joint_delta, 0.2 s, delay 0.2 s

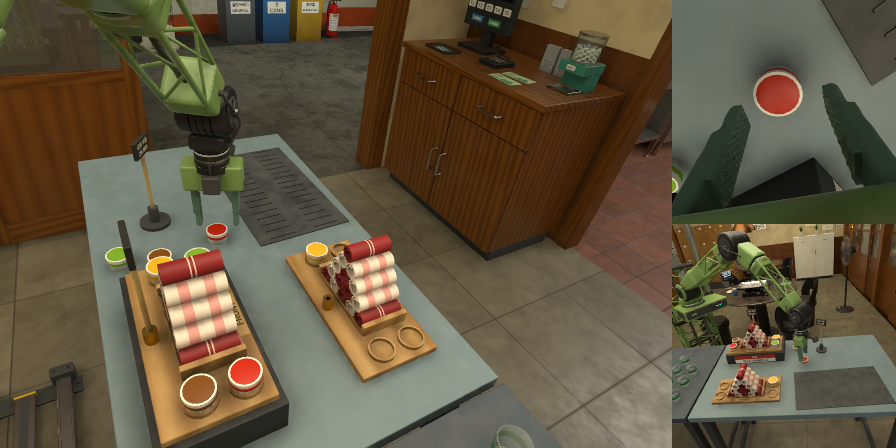R joints -7 62 74 0 43 -11, 1036 115 52, 0 -1 -100, 31 -95 1, 62. Torso joints 736. Base. Camera 385 -221 595, 79 11 -60, 21 -97 9

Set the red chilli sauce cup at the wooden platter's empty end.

R497503498502498502500 B500500500
